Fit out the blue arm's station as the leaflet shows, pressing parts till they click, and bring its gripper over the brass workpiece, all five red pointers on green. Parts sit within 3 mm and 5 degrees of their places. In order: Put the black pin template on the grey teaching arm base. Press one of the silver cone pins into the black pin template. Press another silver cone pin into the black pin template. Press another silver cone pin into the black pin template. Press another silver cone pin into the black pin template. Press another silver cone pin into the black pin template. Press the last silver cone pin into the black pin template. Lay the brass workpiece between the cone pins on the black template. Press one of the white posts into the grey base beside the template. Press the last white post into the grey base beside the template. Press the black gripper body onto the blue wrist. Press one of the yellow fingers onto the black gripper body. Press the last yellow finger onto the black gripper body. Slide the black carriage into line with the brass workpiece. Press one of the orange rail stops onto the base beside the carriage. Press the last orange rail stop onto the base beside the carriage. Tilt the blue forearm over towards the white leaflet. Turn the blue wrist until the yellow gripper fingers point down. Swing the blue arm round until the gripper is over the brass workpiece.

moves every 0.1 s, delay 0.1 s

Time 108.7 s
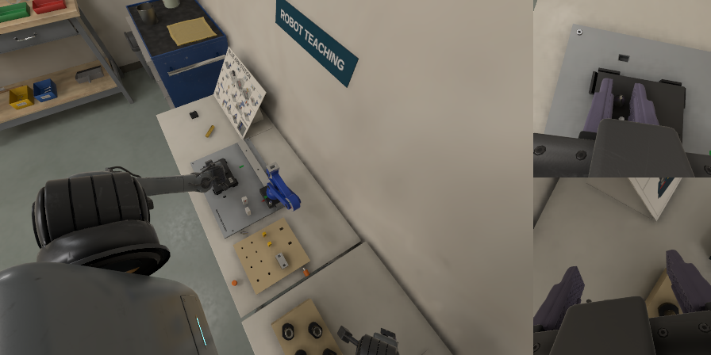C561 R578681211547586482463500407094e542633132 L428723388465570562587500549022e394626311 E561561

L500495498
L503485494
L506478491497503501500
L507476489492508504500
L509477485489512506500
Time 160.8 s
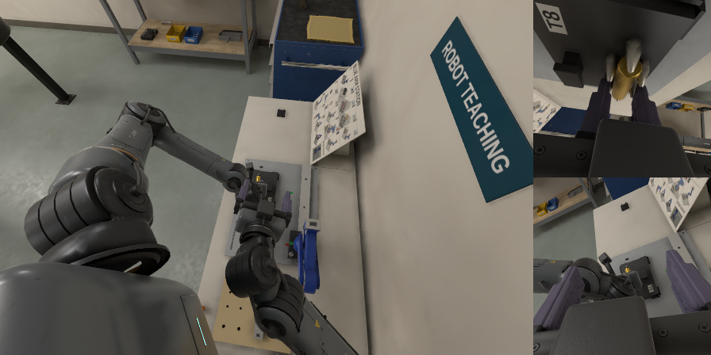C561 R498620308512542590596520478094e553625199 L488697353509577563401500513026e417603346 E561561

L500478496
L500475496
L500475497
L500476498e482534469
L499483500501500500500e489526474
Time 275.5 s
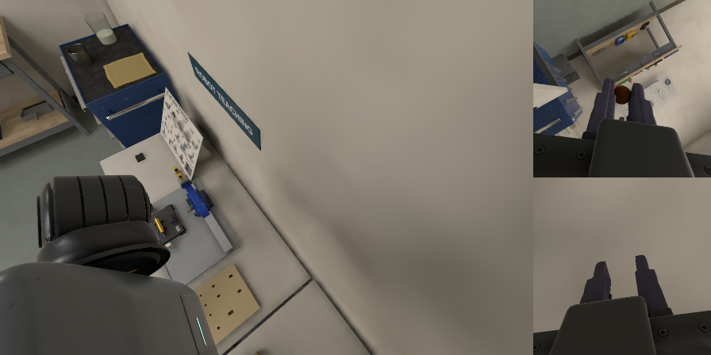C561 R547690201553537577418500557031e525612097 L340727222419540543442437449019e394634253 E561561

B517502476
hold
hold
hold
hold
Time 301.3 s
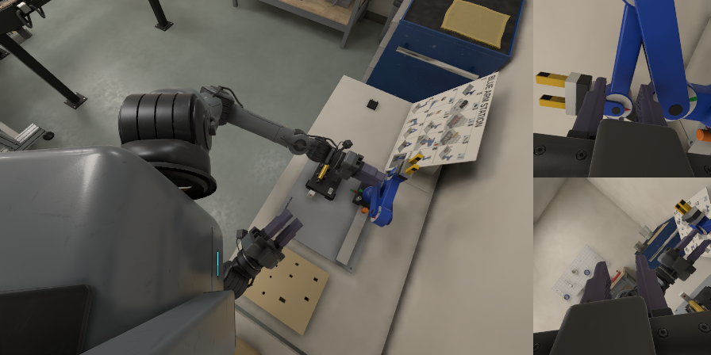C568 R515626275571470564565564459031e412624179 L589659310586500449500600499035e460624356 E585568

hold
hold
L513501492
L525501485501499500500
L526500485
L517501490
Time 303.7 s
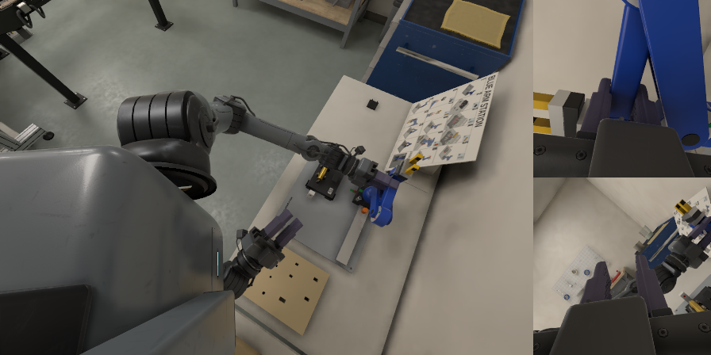C568 R515626275571470564565564459031e412624179 L599659305586500449500600500026e468628351 E585568

L499490499510500494500
L499484498516500491500
L498482497517500490500
L497482496517500490500
L497483495517500490500
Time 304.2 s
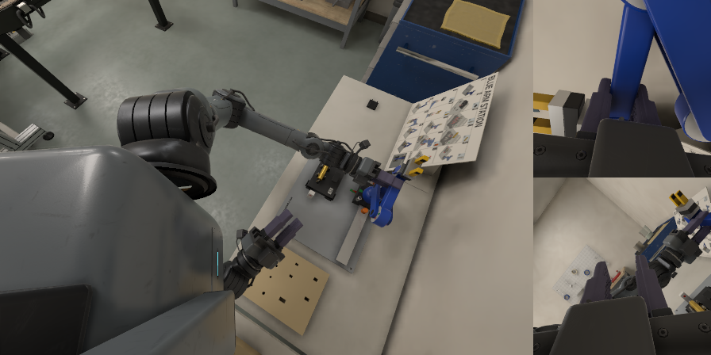C568 R515626275571470564565564459031e412624179 L599652304587500450512597521026e468625354 E585568

L496483494517501490500
L496484493517501490500
L495485492517501490500
L494485491517501491500
L494486490517501491500
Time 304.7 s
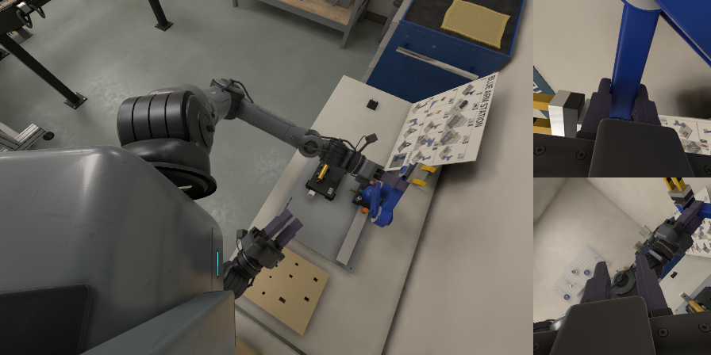C568 R515626275571470564565564459031e412624179 L597643300587500451528582549026e467620359 E585568

L493487490517501491500
L493488489517501490500
L493489489516501491500
L493491489514501492500
L494493491512501493500
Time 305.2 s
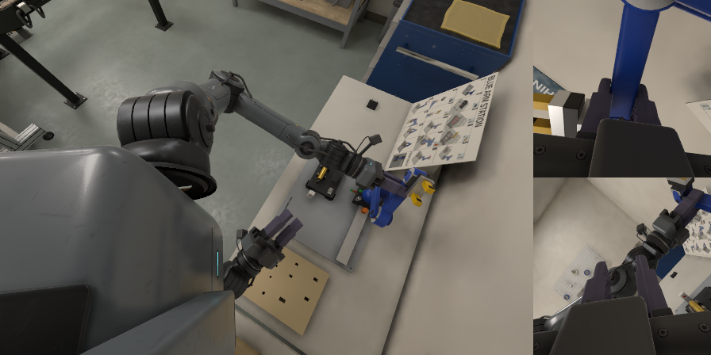C568 R515626275571470564565564459031e412624179 L593637295587500451540558571026e467617362 E585568

L496496495507501496500
hold
hold
L505496509496501502500
L510493519491501505500
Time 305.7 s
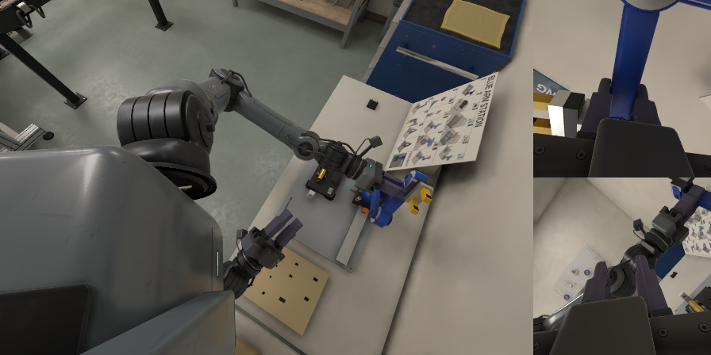C568 R515626275571470564565564459031e412624179 L592635293587500450543551575026e467616363 E585568

L515489527486500508500
L517488529484499509500
L517490529485499509500
L517492530486499508500
L518494531485498508500
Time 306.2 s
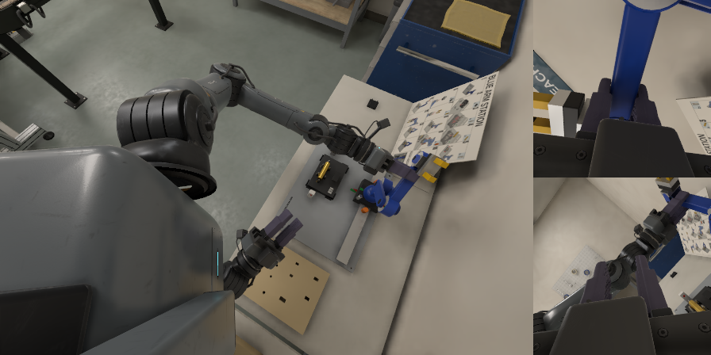C568 R515626275571470564565564459031e412624180 L599632305586500448534575557026e469613365 E585568

L518496531485498508500
L518498531486498508500
L518500532486498508500
L517503532486498508500
L517505532486498508500
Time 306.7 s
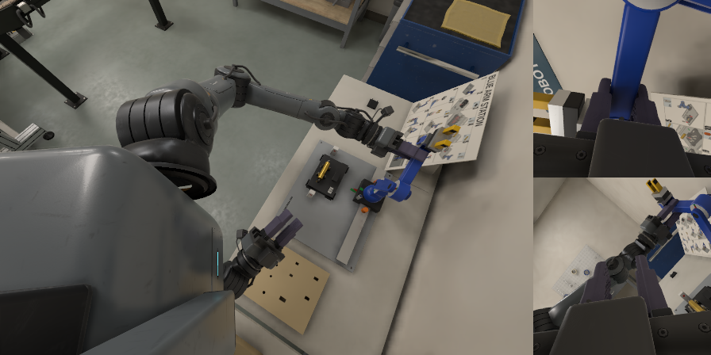C568 R515626275571470564565564459031e412624180 L607633319585500448519593531026e473613364 E585568

L517508531487498508500
L516510531487497507500
L515512530487497507500
L515514530487497507500
L514516529487497507500
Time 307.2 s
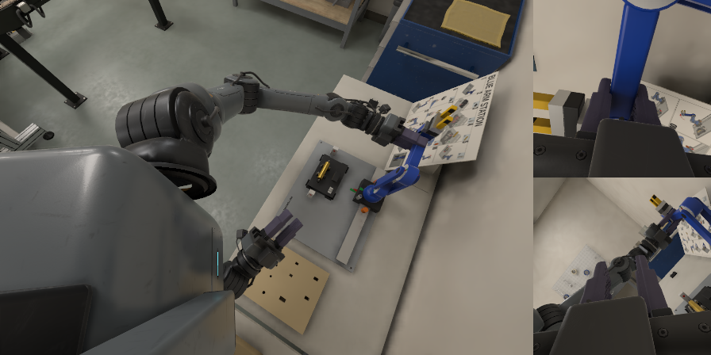C568 R515626275571470564565564459031e412624180 L615639332585500448502600502026e480616360 E585568

L514518528488497507500
L513520527488498507500
L512522525488498508500
L511523523488497508500
L510525521488497508500
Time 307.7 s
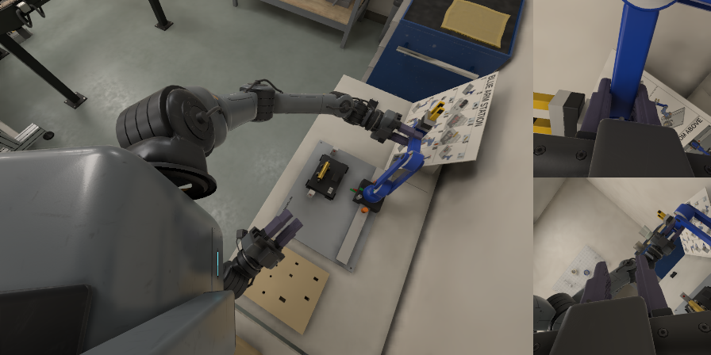C568 R515626275571470564565564459031e412624180 L621650342585499448485595474026e491618354 E585568

L508524519490497507500
L507520516492497506500
L505513511497497503500
hold
hold
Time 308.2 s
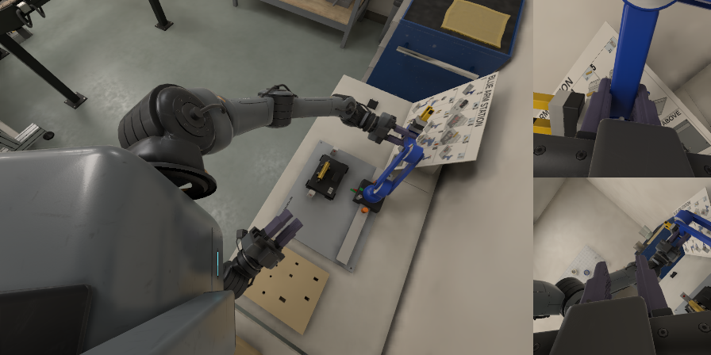C568 R515626275571470564565564459031e412624180 L624659347585498448475587456026e503617348 E585568

L502502506
L501499501500500500500
hold
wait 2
L500500500500500500500
hold
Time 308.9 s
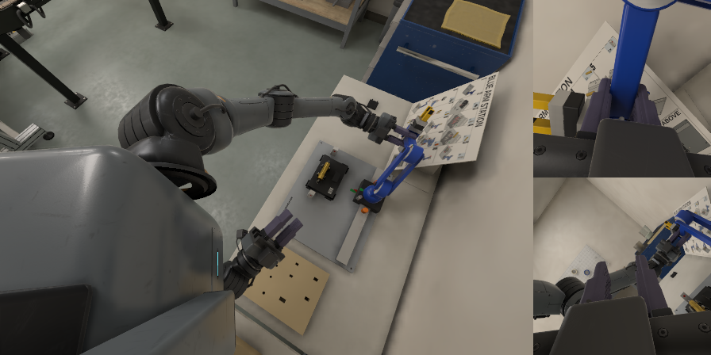C568 R515626275571470564565564459031e412624179 L624659347585498448475586456026e503617348 E585568

hold
hold
L501500500500500500511
hold
hold
hold
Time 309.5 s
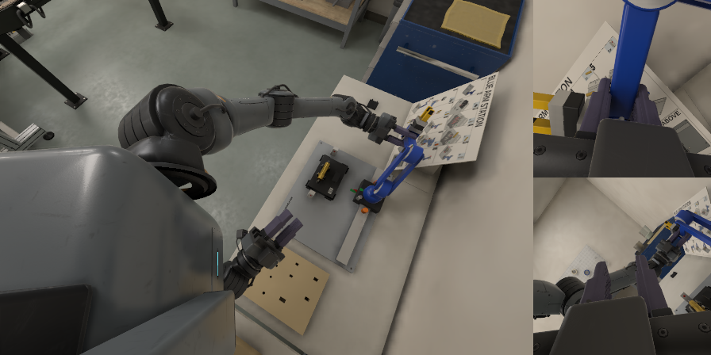C568 R515626275571470564565564459031e412624179 L624659347585498448475586456034e504617348 E585568

hold
L496501504502498500500
L490502510503497500500
L485502513
L484501511
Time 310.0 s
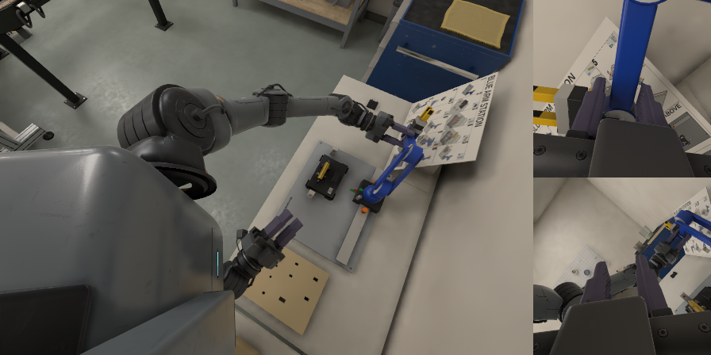C568 R515626275571470564565564459031e412624179 L622659349587500450476587458037e500618350 E585568

L485489510
L484473509
L485461509
L488456507
L493454504
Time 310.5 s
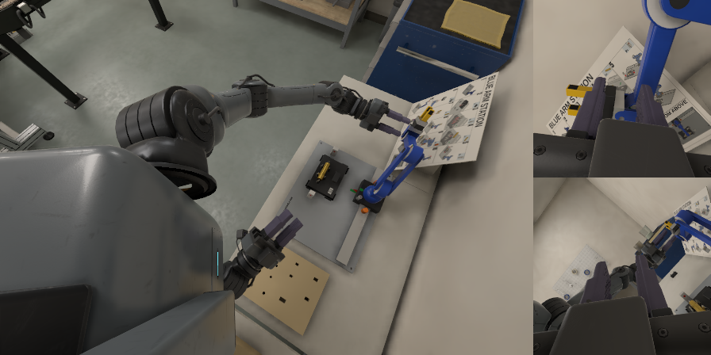C568 R515626275571470564565564459031e412624179 L613647355587500450476588458037e486617357 E585568

L496454502
L498454501
L500454501
L502454499
L504454498
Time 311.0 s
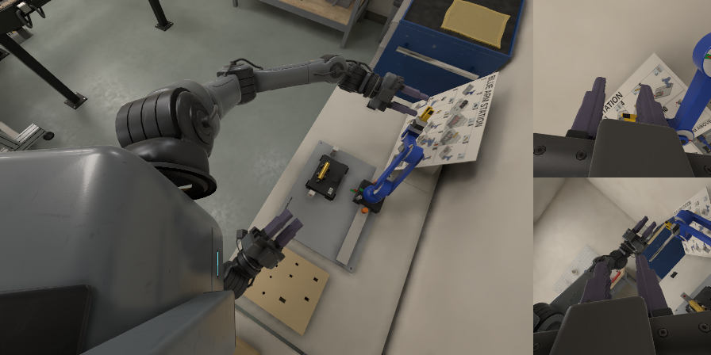C568 R515626275571470564565564459031e412624179 L611621356587500450476588458037e477612364 E585568

L505460497
L507468496
L506480497
L502492499
hold
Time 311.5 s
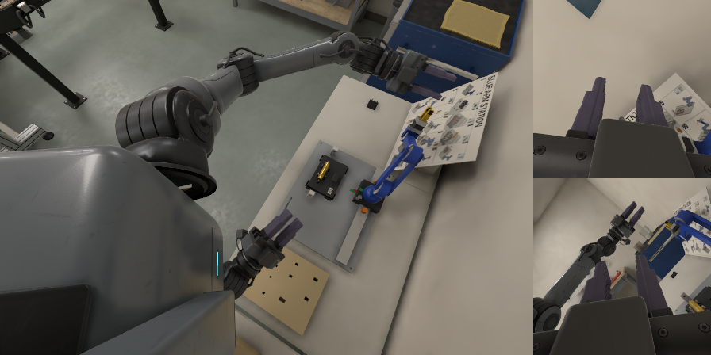C568 R515626275571470564565564459031e412624179 L614605354587500450476588458037e479606367 E585568

hold
hold
R500502500 L501502500
R500509500e500509500 L500509500e501510499
R500517500e500518500 L500517500e501519499
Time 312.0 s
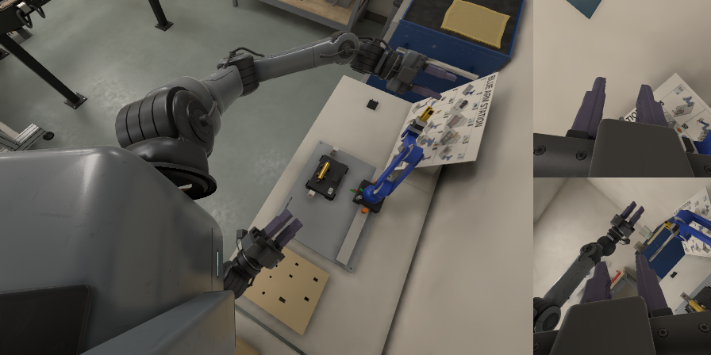C568 R515627275571470564565564459031e412624179 L614605354587500450476588458037e479606367 E585568

R500522500e500522500 L500523499e501523499
R500524500e501522500 L500524500e500522499
R500524500e501521500 L500524500e500521500
R500521500e500521500 L500521500e500520500
R500520500e500521500 L500520500e500520500
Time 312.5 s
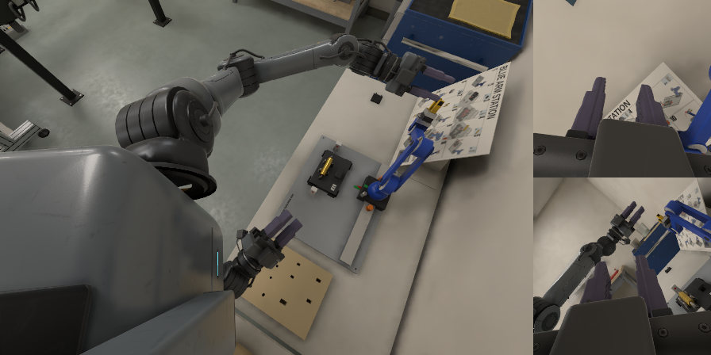C568 R515628275571470564565564459031e413623179 L614606354587500450476588458037e479606366 E585568

R500520500e500521500 L500520500e500521500
R500518500e499520500 L500518500e500520500
R500513500e498517500 L500513500e500517501
Le500509501
hold
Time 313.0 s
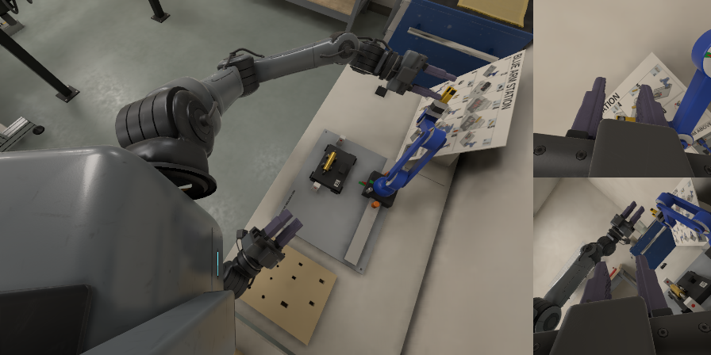C568 R515626275571470564565564459031e412623179 L614605354587500450476587458037e479606367 E585568

hold
hold
hold
L499502503506500496497
L499504507512500493500
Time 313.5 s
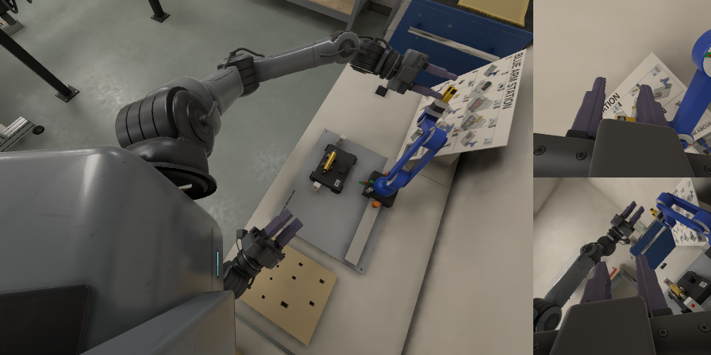C568 R515626275571470564565564459031e412624179 L614604354587499450477588459037e479607367 E585568

L499508509515500492500
L499513508516500491500
L499515507516500491500
L499516506516500491500
L499516506516500491500
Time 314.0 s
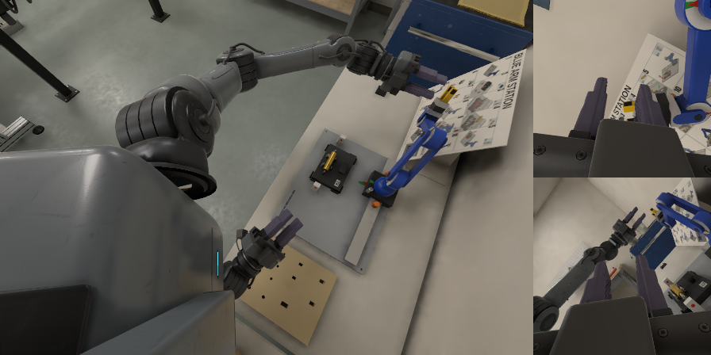C568 R515626275571470564565564459031e412624179 L613610358587500450492599487034e478604368 E585568

L499516506516500491500
L499516505516500491500
L499516505515500491500
L500515505515500490500
L500516505516500490500
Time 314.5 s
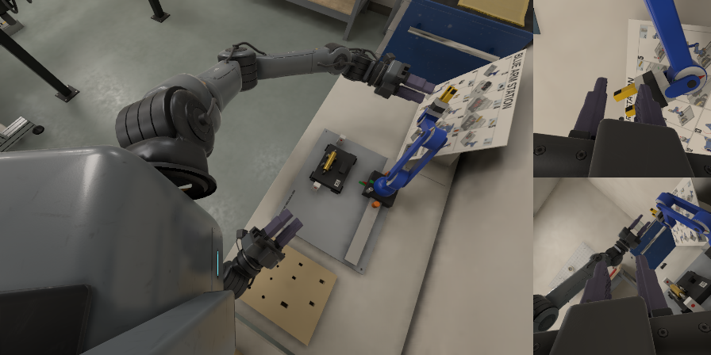C568 R515626275571470564565564459031e412624179 L613619361586500450510598517034e479603368 E585568

L499517504516500491500
L499516503516499491500
L500516503516499491500
L500517503516500491500
L500516503516500491500
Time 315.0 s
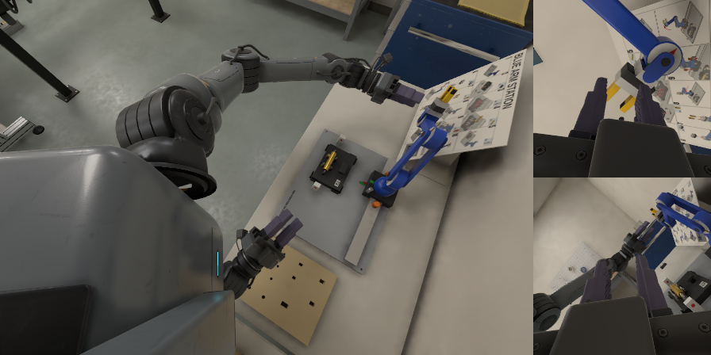C568 R515626275571470564565564459031e412624179 L613628363587500450527585546034e481604368 E585568

L500516502515500491500
L500516502515500491500
L500517502516500491500
L500516501516500491500
L500515501514500492500
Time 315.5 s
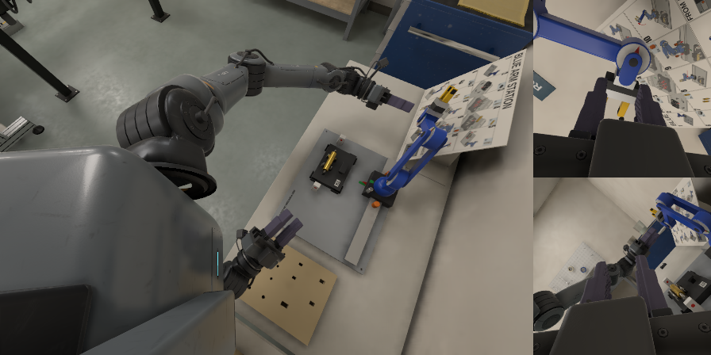C568 R515626275571470564565564459031e412624179 L612637365586500450540561568034e484605366 E585568

L500509500508500495500
L500503500
hold
hold
L513499492500500501500
L525499485
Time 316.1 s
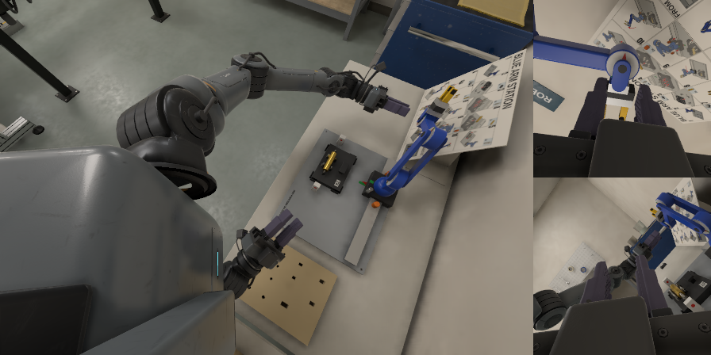C568 R515626275571470564565564459031e412624179 L612640365586499450543551574034e485606365 E585568

L527499485500499501500
L519500489
L508500495
hold
L500500500
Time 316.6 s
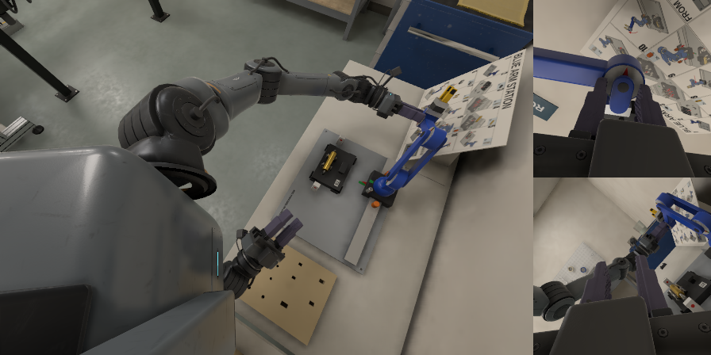C568 R515626275571470564565564459031e412624179 L623640359587501450542552574034e494607361 E585568

hold
L500500500500500500466
hold
hold
hold
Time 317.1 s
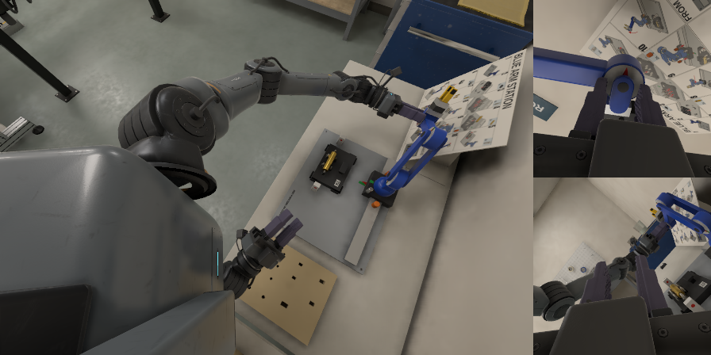C568 R515626275571470564565564459031e412624179 L623640359587501450542552574033e494607361 E585568

hold
hold
L500500500499500500500
L501500500494500503500
L501501501488500506500
L501501501485500508500
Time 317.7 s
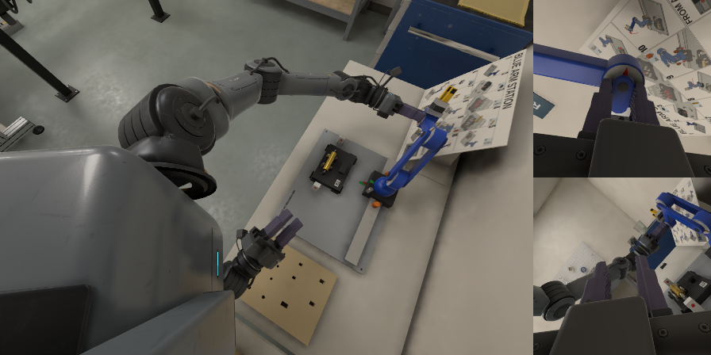C568 R515626275571470564565564459031e412624179 L623640359587501450540558571024e494607361 E585568

L501501501484500509500
L501501501484500509500
L500501501484500509500
L500501501484500509500
L500501500484500509500
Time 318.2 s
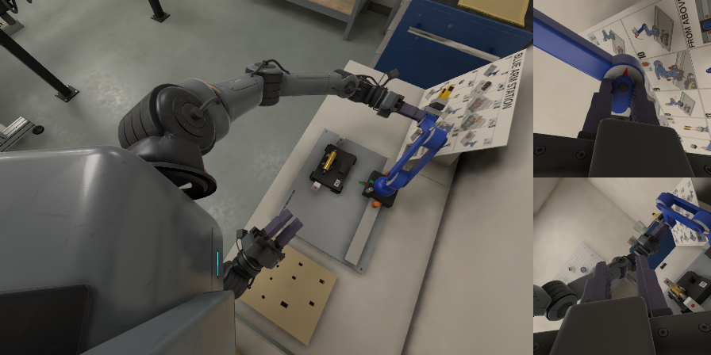C568 R515626275571470564565564459031e412624179 L623640359587501450528582550024e495608360 E585568

L500501500484500509500
L500501500484500509500
L500501500484500509500
L500501500483500509500
L500501500483499509500
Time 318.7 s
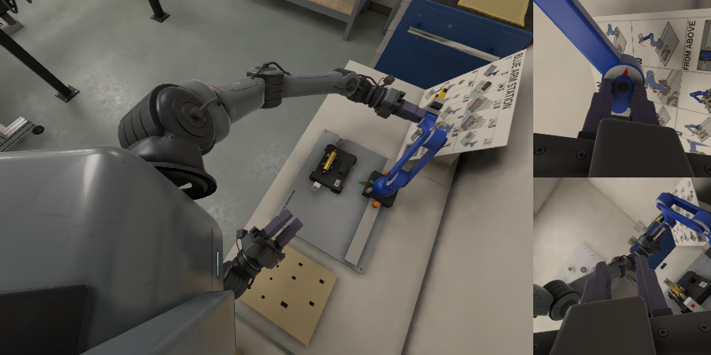C568 R515626275571470564565564459031e412624179 L623641359586501450512597523024e496609359 E585568

L500501500484499509500
L501501500484500509500
L501501499484500509500
L500500499484499509500
L500500499484499509500
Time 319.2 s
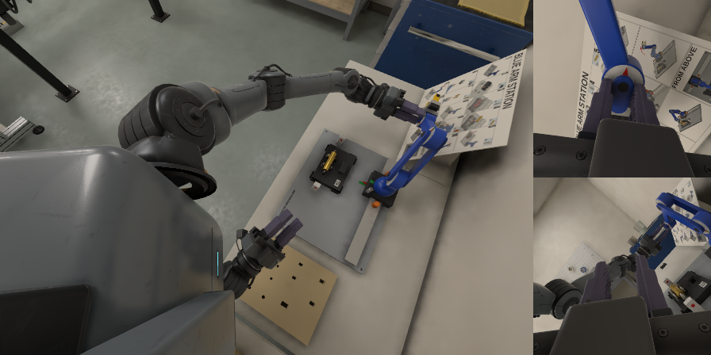C568 R515626275571470564565564459031e412624179 L623642359586501450495600493024e498610357 E585568

L501500499484500509500
L501500499484500509500
L501500499484499509500
L500500499484499509500
L501500499484499509500
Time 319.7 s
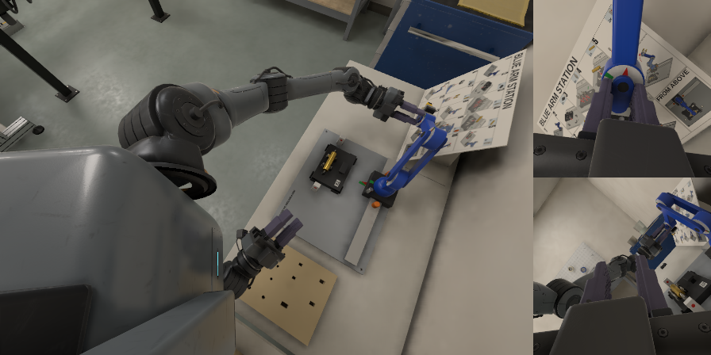C568 R515626275571470564565564459031e412624179 L623643359586501450478591464024e499611356 E585568

L501500499483500509500
L501500499484499509500
L501500499484499508500
L501500499484499508500
L501499499483499509500
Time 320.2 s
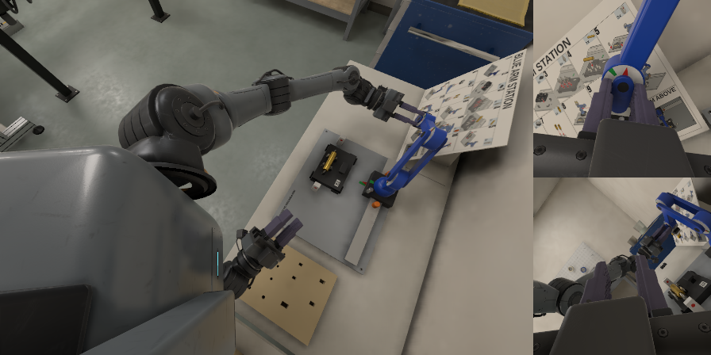C568 R515626275571470564565564459031e412624179 L623643359586501449464571439024e501611354 E585568

L501499499483499509500
L501499499484499508500
L501499499484499508500e507500495
L501499499484499509500
L501499499484499509500
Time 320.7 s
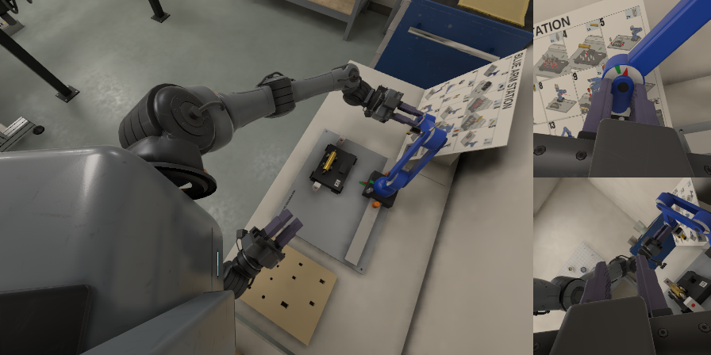C568 R515626275571470564565564459031e412624179 L622644358586501450454542422024e503612352 E585568

L501499499484500509500
L501499499483500509500
L501499499484499508500
L501499500485499508500
L501499500487499507500
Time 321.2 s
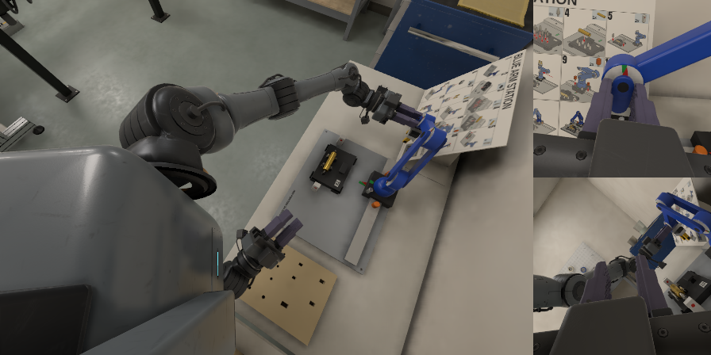C568 R515626275571470564565564459031e412624179 L622644358586501449449509414024e506611351 E585568

L501498500492499504500
hold
hold
L501499501500500499511
hold
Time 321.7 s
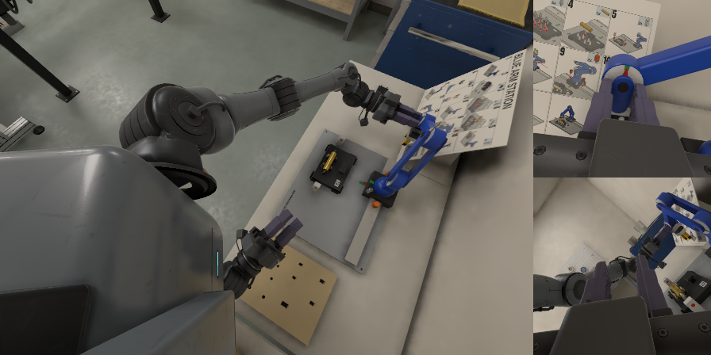C568 R515626275571470564565564459031e412624179 L622644357586501449449498414024e506611351 E585568

L501499501
L501500500500499500500
L499501500
L493501503
L488498507
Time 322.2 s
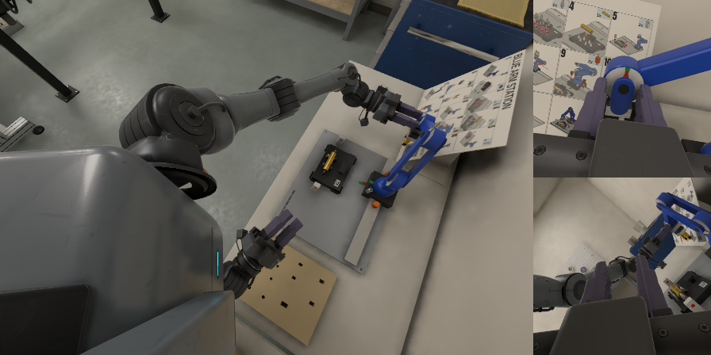C568 R515626275571470564565564459031e412624179 L622644358587500450450498413035e506612350 E585568

L484484510
L483467510
L486458508
L490456506
L495454503
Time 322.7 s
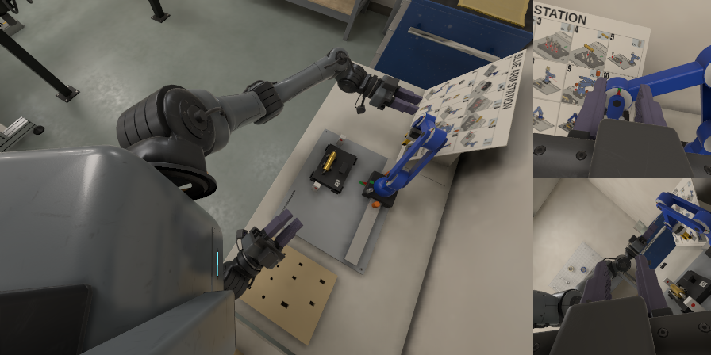C568 R515626275571470564565564459031e412624179 L614629362587501450450498413035e495618353 E585568

L497453502
L499454500
L501454499
L503453498
L505455498
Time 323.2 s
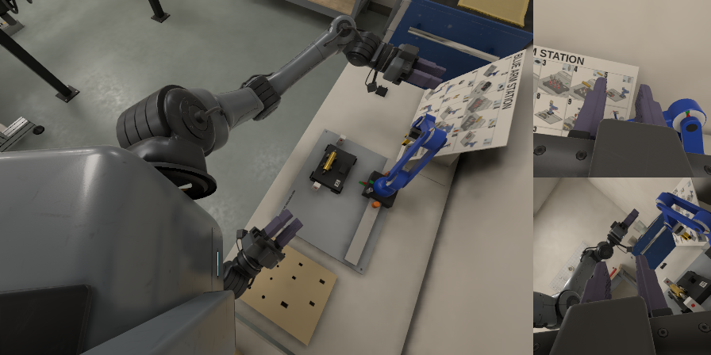C568 R515626275571470564565564459031e412624179 L613604363587501450450498413035e493616355 E585568

L506463497
L506473496
L504485497
hold
hold
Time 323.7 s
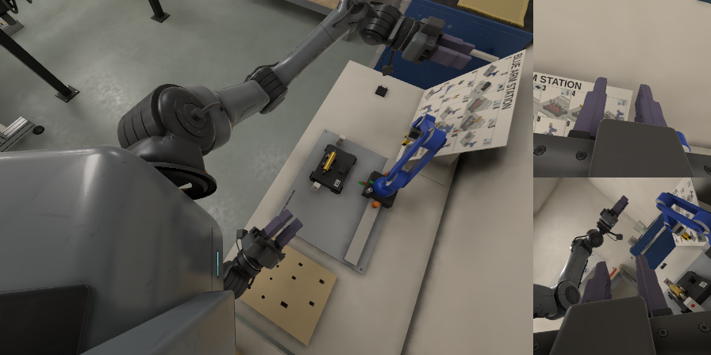C568 R515626275571470564565564459031e412624179 L616589361587501450450498413035e497611357 E585568

hold
R500498500 L500498500
R500492500e500493500 L500492500e502494498
R500484500e500484500 L500484500e502485498
R500478500e499478500 L501478500e501478500
R500474500e498477500 L500474500e501477501
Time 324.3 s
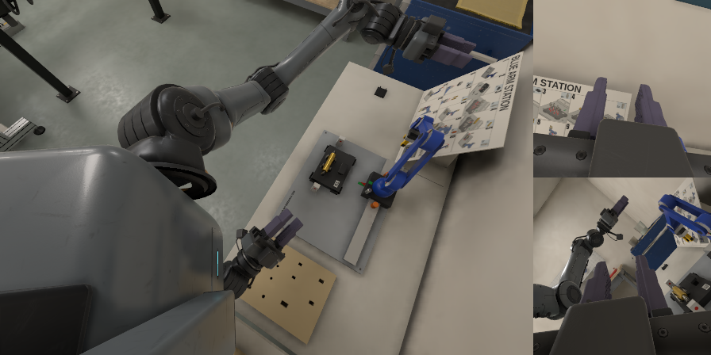C568 R515625275571470564565564459031e412624179 L616588361587500450450498413035e498611357 E585568

R500476500e499478500 L500475500e501478501
R500479500e500479500 L500479500e500479500
R500480500e500479500 L500480500e500479500
R500480500e500479500 L500480500e500479500
R500482500e501480500 L500482500e499480500
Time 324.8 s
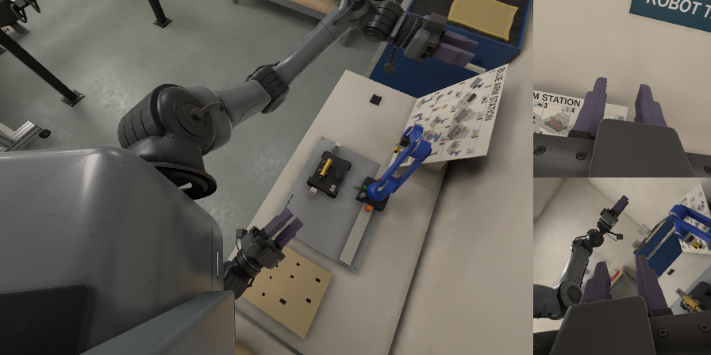C568 R515624275571470564565564459031e412624180 L616587361587500450450498413035e498610357 E585568

R500488500e502484500 L500488500e499484499
hold
hold
R500499500
hold
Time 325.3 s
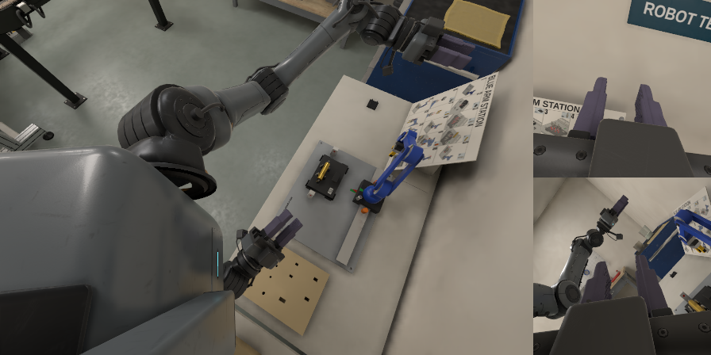C568 R515626275571470564565564459031e412624179 L616589361587500450450498413035e498611357 E585568

hold
B501498500
B507491500
B515480500
B520474501
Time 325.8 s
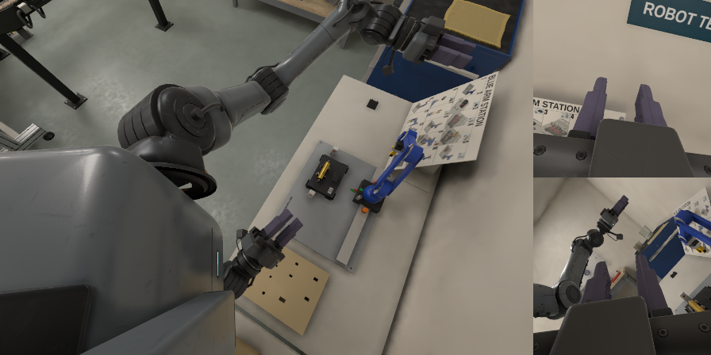C568 R514626276571470564564564459031e413624179 L616588361587501450450498413035e498611356 E585568

B517477501
B509488500
B506491500
B512485500
B518477500
